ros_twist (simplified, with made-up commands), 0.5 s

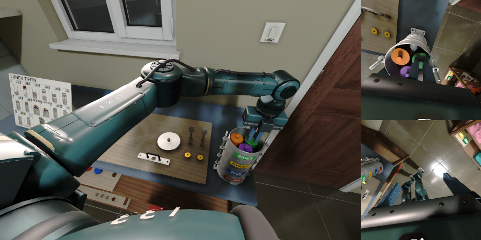R 280 -380 380, 0 1 -100, -48 -88 -1, 110. L 510 -75 219, 1 0 -100, 19 -98 0, 11. Base. Head 23 43. Camera 104 33 613, 67 29 -68, 39 -92 0

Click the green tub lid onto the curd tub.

right_twist: {linear: {x: 0.000, y: 0.000, z: 0.000}, angular: {x: 0.00, y: 0.00, z: 0.00}}
right_gripper: {position: 0.110}
left_twist: {linear: {x: 0.000, y: 0.000, z: 0.012}, angular: {x: 0.01, y: 0.00, z: 0.00}}
left_gripper: {position: 0.023}
cmd_vel: {linear: {x: 0.000, y: 0.000}, angular: {z: 0.000}}
head: {pan: 0.00, tilt: 0.00}
